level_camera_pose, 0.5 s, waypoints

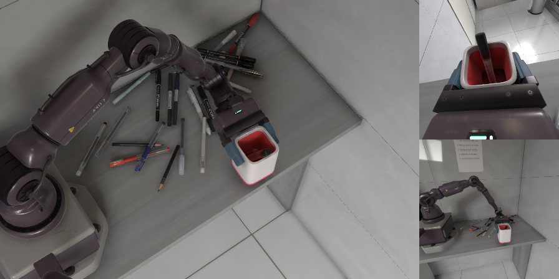R 119 1150 604, 50 31 -81, -85 0 -52, 76. Camera 1248, 2 88 48, 100 -2 0
R530787401550531419415500448076

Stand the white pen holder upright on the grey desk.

R548787430581531450447500415067
